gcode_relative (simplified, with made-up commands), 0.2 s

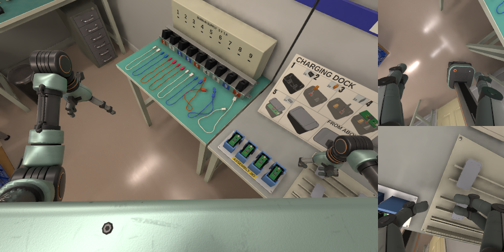R 319 -516 875, -4 -3 -100, -36 -93 4, 43, tips 0 -31 130, 12 30 131, -12 29 131. L 506 359 1050, 0 0 -100, 0 -100 0, 126, tips 0 75 145, 12 -74 147, -12 -74 147. Base. Camera 118 -2 1645, 47 -1 -88, -1 -100 0

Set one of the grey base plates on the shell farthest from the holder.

T1 G91 G1 X3.0 Y-24.4 Z-2.1 A0.1 B-0.7 C-7.9 S43.2
